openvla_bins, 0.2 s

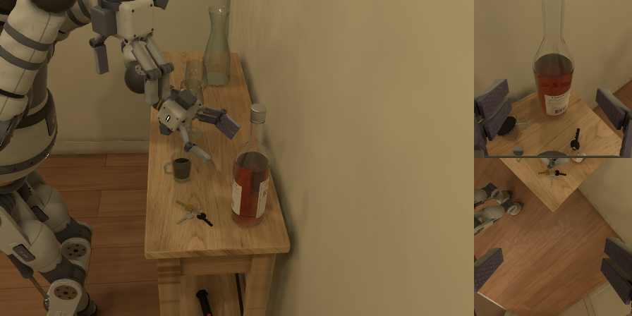R -174 -117 770, -6 80 60, 78 41 -47, 120. L -33 -28 1032, 77 64 -4, -46 51 -73, 109. Camera 780, 6 -80 -60

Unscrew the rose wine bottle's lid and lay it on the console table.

134 126 132 128 133 128 236 137 137 128 128 128 128 232
